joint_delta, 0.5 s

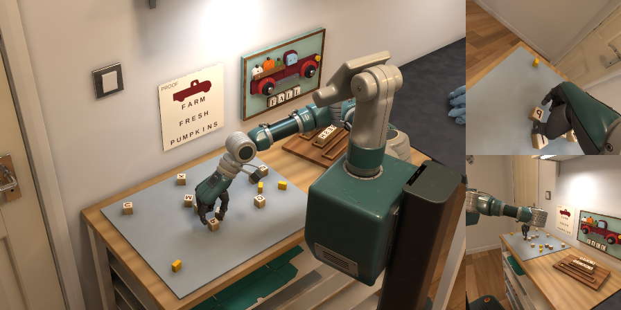R joints 72 47 -91 107 82 -44 -15, 484 -37 53, 0 -1 -100, 32 95 -1, 22, tips 15 21 124, 15 73 125, 6 43 74, -10 40 66, -21 39 59. Torso joints 686. Base. Camera -325 937 1220, 48 -64 -60, -80 -61 0

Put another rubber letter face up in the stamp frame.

R482495495489488515494491t499506501i500491500m500500500r500500500l500500500 B500500500
